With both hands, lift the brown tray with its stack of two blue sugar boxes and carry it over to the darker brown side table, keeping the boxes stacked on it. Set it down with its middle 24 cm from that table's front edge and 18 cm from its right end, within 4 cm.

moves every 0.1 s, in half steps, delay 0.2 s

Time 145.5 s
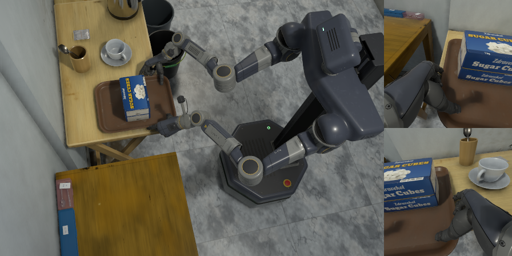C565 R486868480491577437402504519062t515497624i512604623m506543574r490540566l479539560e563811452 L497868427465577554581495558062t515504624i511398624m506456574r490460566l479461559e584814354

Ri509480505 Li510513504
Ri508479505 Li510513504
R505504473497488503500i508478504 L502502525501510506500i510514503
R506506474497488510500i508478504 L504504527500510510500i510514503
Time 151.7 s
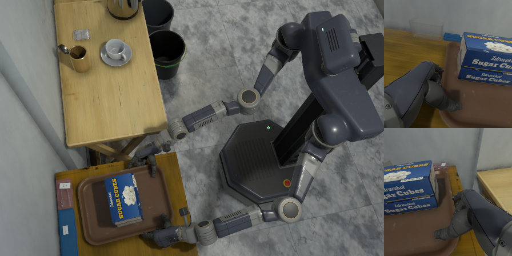C565 R482858365490574434401499514058t520500625i510602623m506544571r490541563l479540557e586811426 L497858312458574553580501561058t520500625i510398624m506456569r490459561l478460556e615817321

Rr500500501l500500501 Lt495499500i504510503m500500501
Rm500500501 L495502527i505509503l501500500
Ri504494503 Lt495497500i505511503m500500499r500500499
R512496482502492504500t495496500i504496502r500500501l500500501 L495500525497508500500t495500500i505508503r499500500
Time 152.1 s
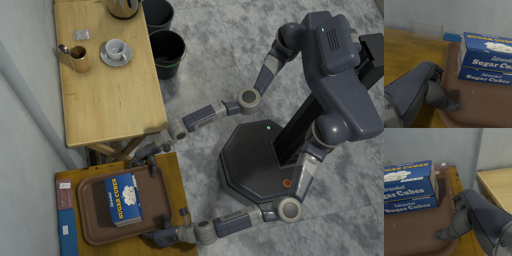C565 R482858365490574434401499514058t520500625i510602623m506544572r490541564l479539558e586811426 L497858312458574553579502561059t520501625i510398624m506456570r490459562l478460556e615817321

R511498486503492500500t495492499i504499501m500500501 L496498520497508497500t495506499i504502501m500500502r500500502l500500502
R507496498504492495500t496489499i504501501r500500502l500500501 L500496510499508494500t495511498i504497500m500500505l500501503
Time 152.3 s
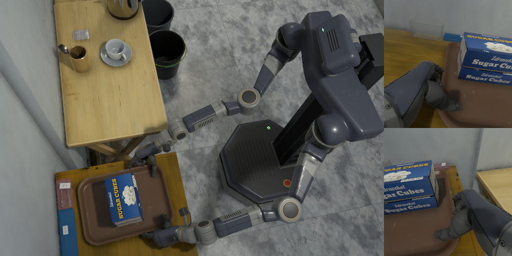C565 R482858365490574434401499514059t520500625i510604623m506544573r490541564l479539558e586811426 L497858312458574553579501561058t520500625i511398624m506456570r490459562l479460556e615817321

R501492511504492493500t496491498i504501501m500500501 L501494496502508491500t495511498i504497500r500500502
R495490522504494493500i505499501 L504490485502506488500t497508498i505497500r500500502
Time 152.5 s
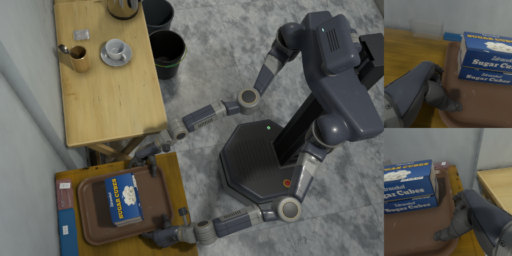C565 R483858365491575434401501514065t518494624i510605623m506544573r490541565l478539559e585811426 L497858312460575553580500560062t519503625i511397623m506456571r490459563l479460557e615817321

R493488528505496491500i505498501 L506486477502504488500i504499500l500500501
R494478526504498493500 L509478476501502493500t497503499
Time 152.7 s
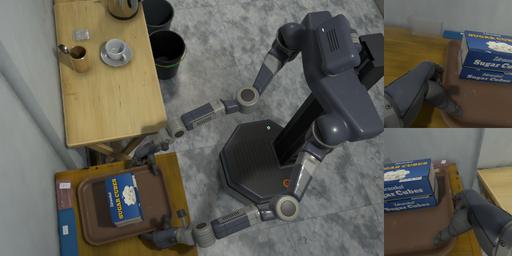C565 R482858367496576435401504512071t517488623i514606623m506544574r490541566l478539559e583809428 L497858311465576555581495558071t517511623i514394623m506456574r490459564l479461559e611815323

R498468522t497499499i500501500 L509468486i500500501r500501501
R503452518499498504500 L512450492497502503500t497501499
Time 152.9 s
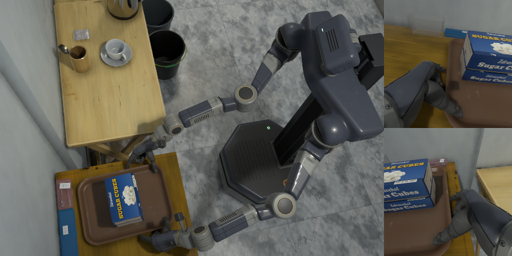C565 R481857369498577436401507512071t517488623i516605624m506544574r490541566l478539559e582808428 L497857308468576556581492558073t517513623i516394623m506456574r490459565l479461559e609813324

R512438517497498510500t500500501 L518436494497500510500t500499500i499501500
R522428518495500519500e551460464 L528428495495500519500t501498501e556488466
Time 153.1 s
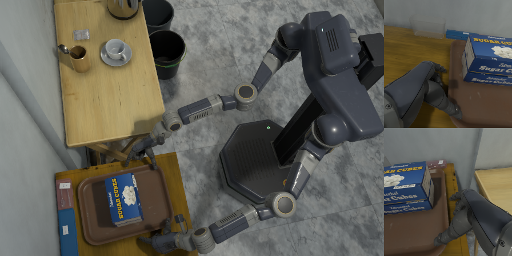C565 R481852371498577436401507511073t514487622i516606624m506544574r490541566l478539559e583805427 L498852307468577555581492557075t514514622i516394624m506456574r490460566l478461559e610811323

R532426524492500525500 L539428496493500528500e577494460
R541432529490500531500 L548430498492500532500e588514466
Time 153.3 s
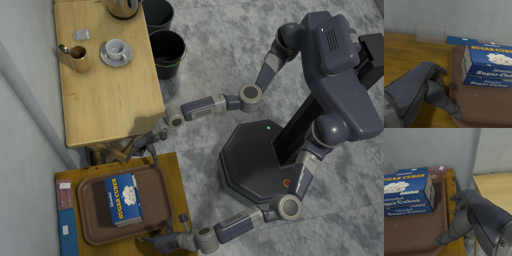C565 R482846372495576435401503510073t515487623i516606624m506544574r490541566l478539559e585803425 L500846306464576554581497558072t514514622i516397625m506456574r490460566l479461559e612810321

R547440534492500535500 L556436502490500534500e587526473
R546452533493500533500 L553446505493500533500e581534484
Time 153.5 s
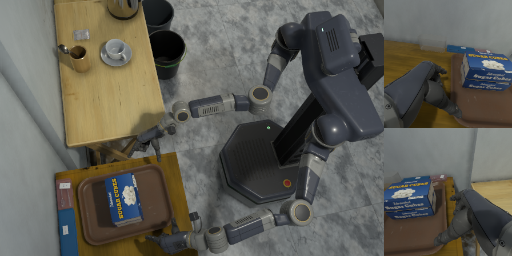C565 R487836375485572432401489511072t515488623i516606624m506544574r490541566l478539559e598795418 L505837305454572551581511558070t515512623i515399625m506456574r490460566l479461559e626810314

R541460526493500530500 L547458505493502530500e569540495
R532474518494500523500 L536472507494502523500
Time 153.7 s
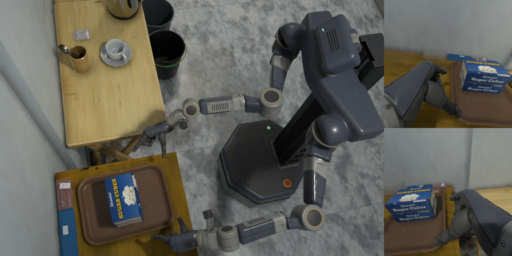C565 R492830378476567430403477511072t515488623i516606624m506544574r490541566l478539559e607796415 L511830305445567549579523558070t515512623i515399625m506456574r490460566l479461559e636813312

R521482512494500516500 L523482506497500516500
R512490507 L512490505498500509500
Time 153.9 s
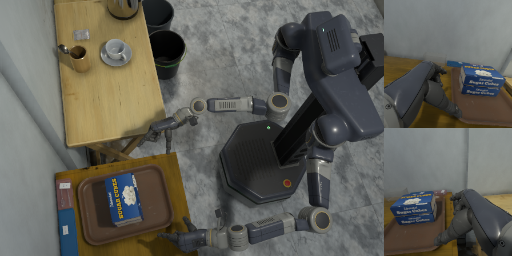C565 R495827380469563429406468512072t515488623i516606624m506544574r490541566l478539559e612800414 L515827305439563548576531556070t515512623i515399625m506456574r490460566l479461559e642817312

L505496504
hold
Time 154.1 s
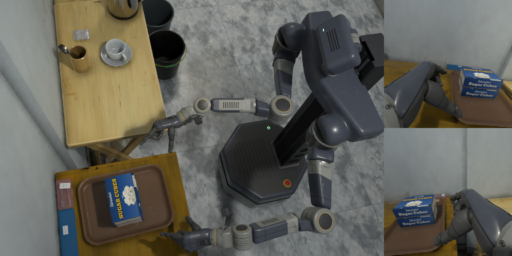C565 R496826381467561428407465512072t515488623i516606624m506544574r490541566l478539559e614802413 L516826305437561547575535556070t515512623i515399625m506456574r490460566l479461559e644819312

hold
hold
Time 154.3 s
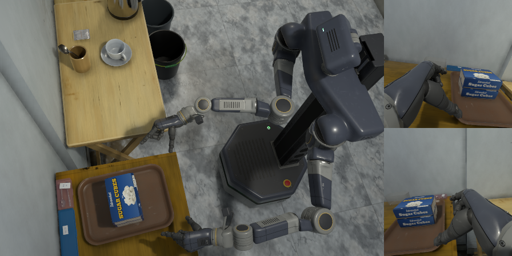C565 R496826381468561428407465512072t515488623i516606624m506544574r490541566l478539559e615802413 L516826305436561547575535556070t515512623i515399625m506456574r490460566l479461559e644819312

hold
R502498504
R501498506 L501496506
hold
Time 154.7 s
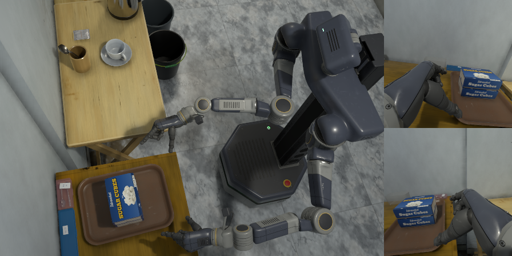C565 R497826381468561428407465512072t515488623i516606624m506544574r490541566l478539559e614802413 L516826305437561547575535556070t515512623i515399625m506456574r490460566l479461559e644819312

L502498504
hold
